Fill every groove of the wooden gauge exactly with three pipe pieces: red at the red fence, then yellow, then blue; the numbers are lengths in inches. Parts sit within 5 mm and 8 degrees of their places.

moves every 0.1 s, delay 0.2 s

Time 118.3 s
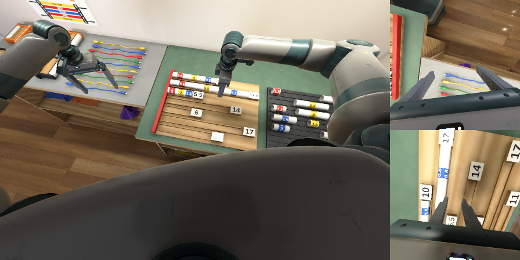C568 R537663368500600501481500402042e617582333 L387650363500600500402500479128e355582284 E488568

R572499485
R572499485
R572499485e543473459
R572499485e539472459
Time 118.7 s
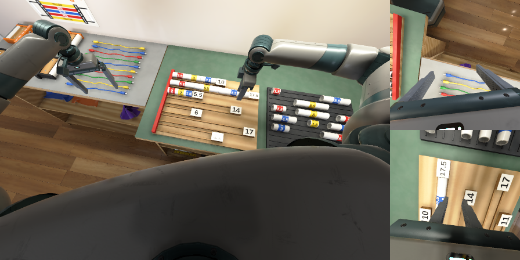C568 R561663363500600500482500402042e635575319 L387650363500600500402500479128e355582284 E488568

R572500485
R572500485
R571503484
R568506485
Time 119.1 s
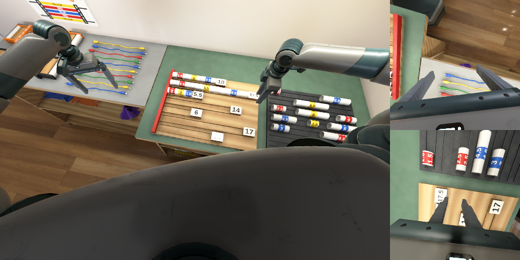C568 R585663359500600500482500402042e647566305 L387650363500600500402500479128e355582284 E488568

R556509488
R541509491
R524507495
hold
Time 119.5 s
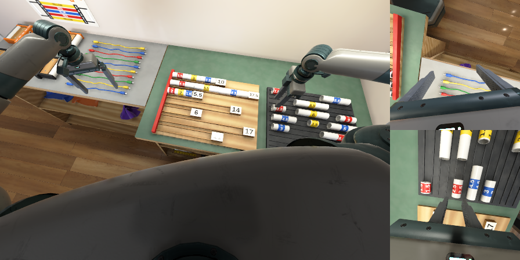C568 R606665355500600500482500402042e654560294 L387650363500600500402500479128e355582284 E488568

hold
hold
hold
hold
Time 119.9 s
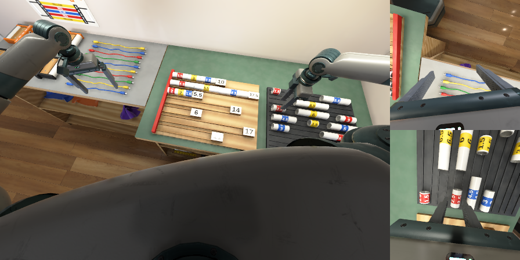C568 R610667354500600500481500402042e654560292 L387650363500600500402500479128e355582284 E488568

hold
R498498498
R497498498
hold
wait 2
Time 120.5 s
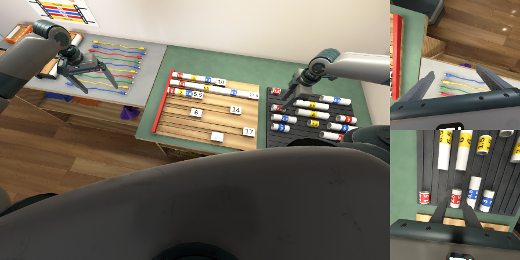C568 R610667354500600500482500402042e654560292 L387650363500600500402500479128e355582284 E488568

hold
R500509498
R499518497
R499525497
R499526497
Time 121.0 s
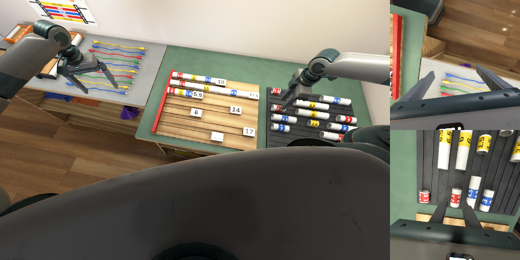C568 R610668354500600500481500402042e654561293 L387650363500600500402500479128e355582284 E488568

R500521499
R500515499
hold
R499503499
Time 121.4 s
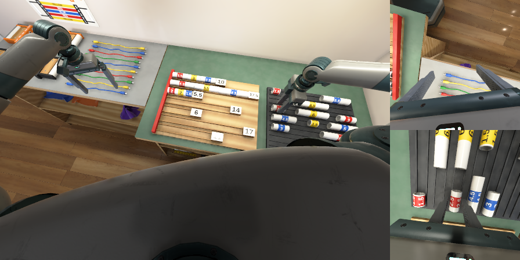C568 R610676353500600500481500402042e653564295 L387650363500600500402500479128e355582284 E488568

hold
R499499498500500500480
hold
hold
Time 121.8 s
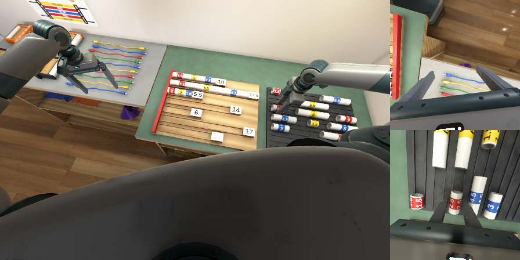C568 R610678353500600500481500402042e652565295 L387650363500600500402500479128e355582284 E488568

R500499499
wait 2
R499487499
R497474499
R484461501
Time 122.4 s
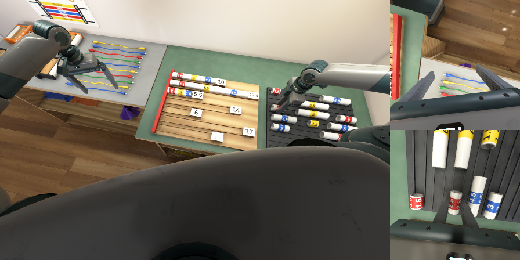C568 R610678353500600500481500402032e652564295 L387650363500600500402500479128e355582284 E488568

R468457502
R450466504
R438478506e482514532
R431490506e475521540
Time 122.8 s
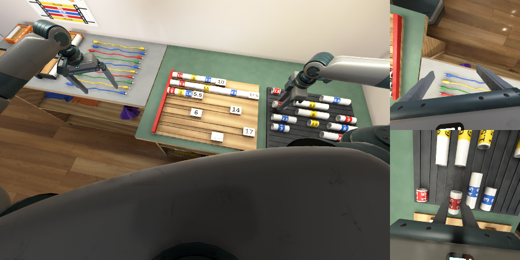C568 R604666354500600500481500402032e653562296 L387650363500600500402500479128e355582284 E488568

R428495507500501500500e470524544
R428498506e466525545
R427499506e461527546
R428499506
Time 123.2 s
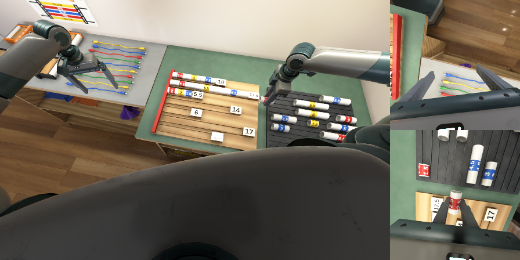C568 R582663356500600500481500402032e644569309 L387650363500600500402500479128e355582284 E488568

R427499506
R427499506
R427498506
R428498506
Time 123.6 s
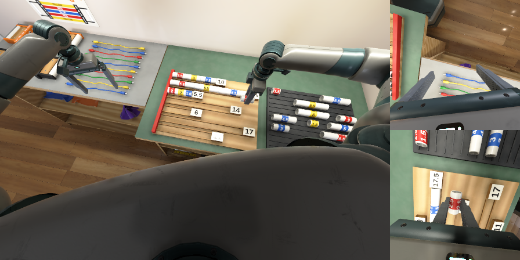C568 R558663358500600500481500402032e630578323 L387650363500600500402500479128e355582284 E488568

R428499506
R428499506e438516536
R428499506
R428499506
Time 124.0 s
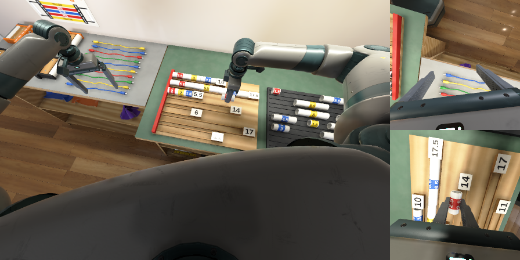C568 R534663361500600500480500402032e611585335 L387650363500600500402500479128e355582284 E488568

R428499505
R428499505
R428498506
R428499506
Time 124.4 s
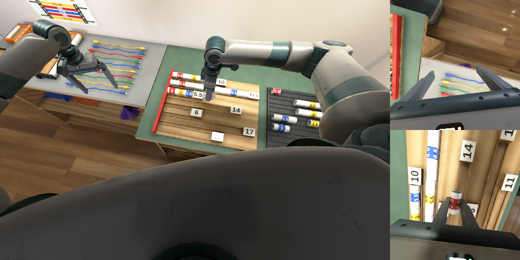C568 R510663363500600500480500402032e589589344 L387650363500600500402500479128e356582284 E488568

R429500506
R430503506e429502508
R433506506
R445509505
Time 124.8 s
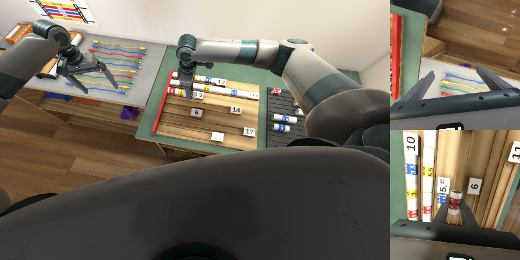C568 R486663365501600499480499402032e566591349 L387650363500600500402500479128e356582284 E488568

R460510503
R478507501
hold
hold
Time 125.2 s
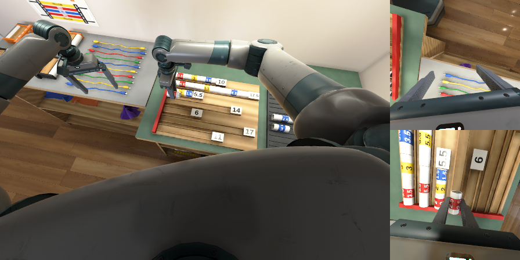C568 R469667367501600500480500402032e551592349 L387650363500600500402500479128e356582284 E488568

hold
hold
R501499500
R501504500
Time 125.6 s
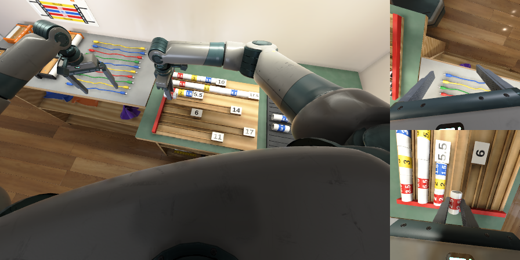C568 R467667367500600500481500402032e550592348 L387650363500600500402500479128e356582284 E488568

R502511501
R502518501
R501522500
R500521500
R499518499
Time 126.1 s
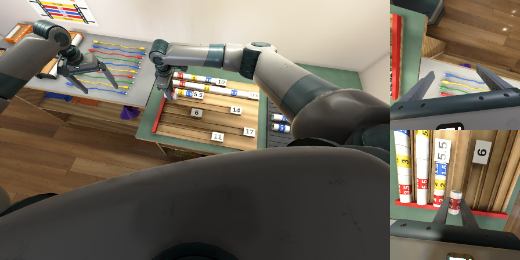C568 R467671367500600500481500402032e549595347 L387650363500600500402500479128e356582284 E488568

R499512499
R499508499
R500504499500499500510
hold
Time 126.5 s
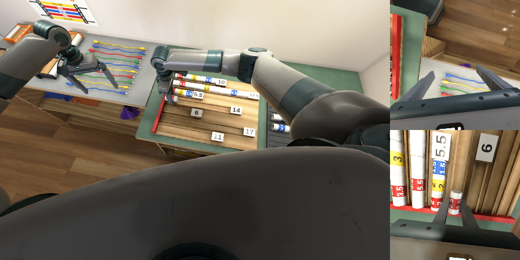C568 R466677367500600500480500402032e548597346 L387650363500600500402500479128e356582284 E488568

hold
hold
hold
hold
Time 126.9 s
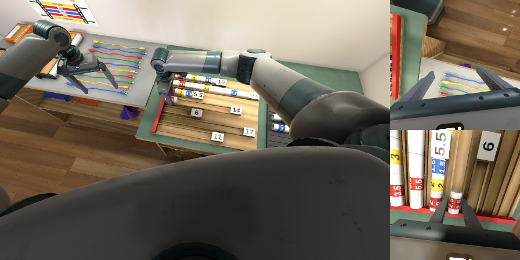C568 R466678368500600500481500402042e547597346 L387650363500600500402500479128e356582284 E488568

hold
R502499500
R503499500
hold
R503499499
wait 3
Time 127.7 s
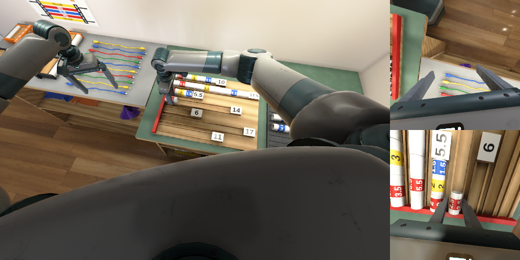C568 R467678368500600500481500402042e548597346 L387650363500600500402500479128e356582284 E488568

R501487499
R503475499
R515462499
R531458498e533480511
R550466497e550482509
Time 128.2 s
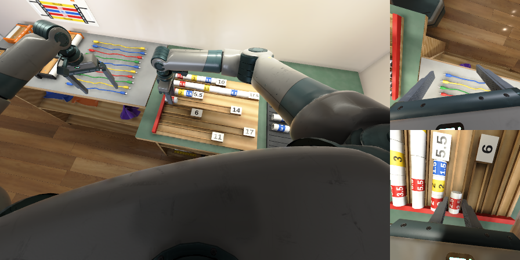C568 R467674368500600500481500402042e550595347 L387650363500600500402500479128e356582284 E488568

R562478496
R570490495
R572495496
R572499495
